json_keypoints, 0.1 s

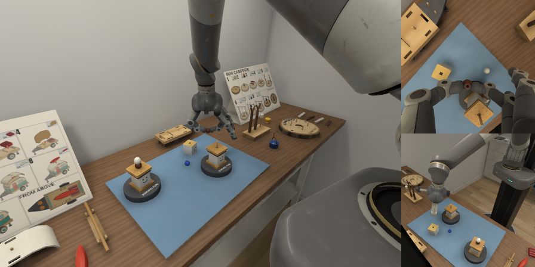R 655 -19 916, 10 -12 -99, -52 -85 5, 13, tips 0 -21 158, 30 96 176, 0 15 160, -30 100 175. Base. Camera 48 324 1297, 78 -39 -49, -45 -89 0
{"arm": {"points": [642.5, -4.6, 1034.9, 663.8, -4.8, 915.6, 646.4, -33.1, 917.2], "thumb": [0.0, -21.1, 157.8], "index": [30.3, 95.7, 175.7], "middle": [0.0, 15.5, 159.8], "ring": [-30.3, 99.6, 174.7]}, "base": [0.0, 0.0, 0.000]}

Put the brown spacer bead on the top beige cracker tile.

{"arm": {"points": [599.8, 7.2, 1060.8, 614.6, -3.4, 941.8, 600.2, -17.3, 942.9], "thumb": [0.0, -13.6, 154.1], "index": [30.3, 95.6, 175.6], "middle": [0.0, 3.6, 154.0], "ring": [-30.3, 99.8, 174.6]}, "base": [-0.2, 0.0, 0.000]}
